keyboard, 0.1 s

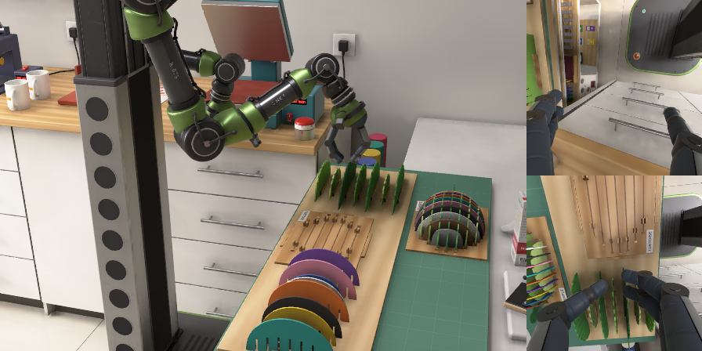R 201 679 1661, -1 100 -1, -96 -1 29, 18, tips 0 -17 144, 12 18 145, -12 18 145. L -101 748 1927, 29 95 -9, -91 31 28, 126, tips 0 75 145, 12 -74 147, -12 -74 147. Base. Camera 859, -1 40 92, 100 2 0

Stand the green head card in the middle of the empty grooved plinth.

R> d3 f8 w22 x8 thumb 0 -1 0 index 0 1 0 middle 0 1 0
